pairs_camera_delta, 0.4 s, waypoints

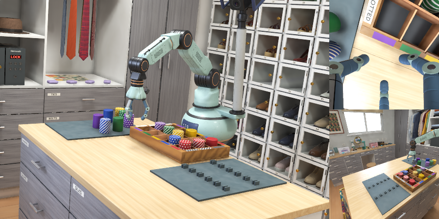R -146 34 2098, -10 97 21, 47 23 -85, 63, tips 0 -40 146, 34 20 147, -34 20 146. Base. Camera 601, 10 -97 -20

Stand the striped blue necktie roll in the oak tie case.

position x=-139 y=-26 z=+85 rotation rx=+0.2 ry=-5.9 rz=-1.2 thumb thumb_x=+0 thumb_y=-1 thumb_z=+1 index index_x=+0 index_y=+0 index_z=+0 middle middle_x=+0 middle_y=+0 middle_z=+0 | base forward=+0 left=+0 turn_left=+0.0
